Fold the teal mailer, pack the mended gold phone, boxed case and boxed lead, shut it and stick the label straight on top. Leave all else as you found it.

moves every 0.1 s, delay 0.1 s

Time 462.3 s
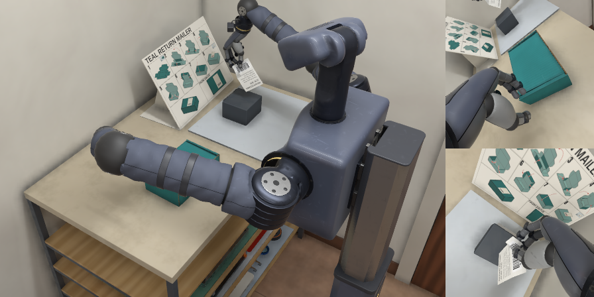C539 R520730653534591478424540550000t518548622i523566624m506547624r490543556l478542551e581702608 L441756535501600501449502414031t514476625i524430625m506430625r490460566l479461560e446667452

R500500500t497499500i500502500m500499499r500501499
Rt497496501i500503501m500501500
R498500494498494501500i500503501r500500501l501499501
R493500478492477506500
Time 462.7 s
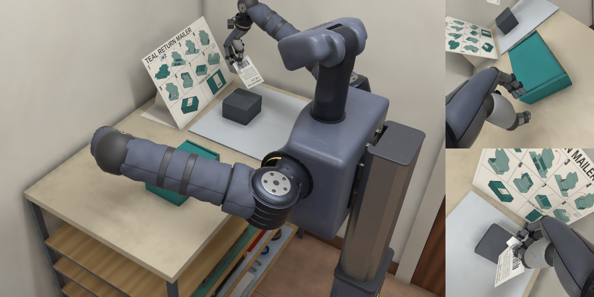C539 R520729653534591478423541549000t518549621i523568625m506547623r490544556l478542551e581701608 L441756536501600501449502414031t514476625i524430625m506430625r490460566l479461560e446667452

R488500463487461509500t497498501r500499502l501499502
R486501457485454511500t497499501
R486501456484452511500t497500500i500499500m500499500e487504497
R486501456484452511500t498502499r499500499l500501499e487494500
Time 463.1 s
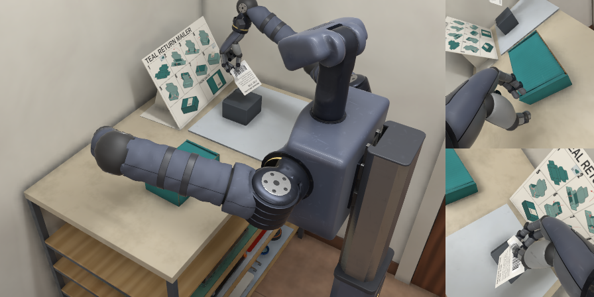C539 R515729638534592480406533492000t518548622i523569625m506547624r490542558l479541553e578704607 L441756535501600501449502414031t514476625i524430625m506430625r490460566l479461560e446667452

R486501456484453509500t498503499i500498500m500498499e483486501 L501500501502500499500
R486502458485453505500t498504498i500498499m500498498r500501498e474481500 L503499505509500495500e492521484
R486503462487455502500t498505498i500497499m500497498l500500499e466481497 L504499508514500492500e490533477
R488503469490462499500e467480495 L501500506513500492500
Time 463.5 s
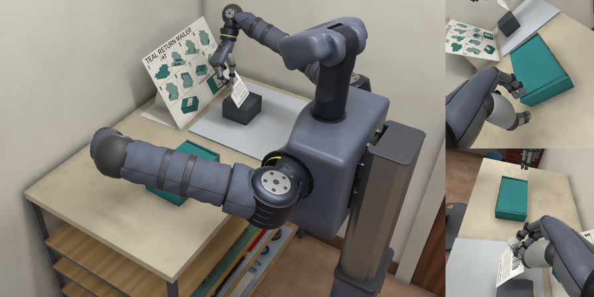C539 R510730622536592484428517433000t519549621i523567625m506547624r490543557l478542552e571699607 L443755537504600507449508415031t514476625i524430625m506430625r490460566l479461560e445671449

R490503475493468496500e469473494 L501500506511500493500
R493503479495471496500e472469493 L504499506510500494500
R494503480496472496500e471467491 L505499506510500494500
R493504479496472496500 L503499506510499494500
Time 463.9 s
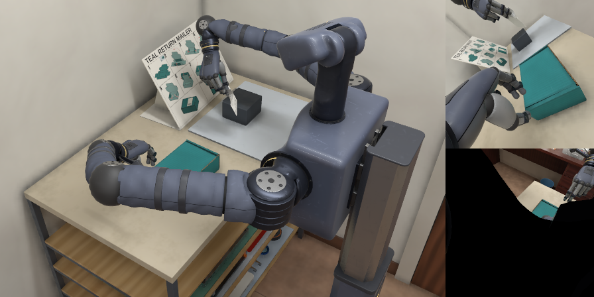C539 R506731610546589497477509403000t519550621i523565624m506547624r490543556l478542551e555685603 L444755541516595526451530418031t514476625i524430625m506430625r490460566l479461560e443684442

R492504478496472495500e465470482 L503501505510499494500e499513496
R492504476495469494500e461467476 L503501506511500493500e501526493
R492504473495462494500e457468468 L504500508513500492500e503536492
R490506468494457493500e456476463 L504501508515500491500e505537495
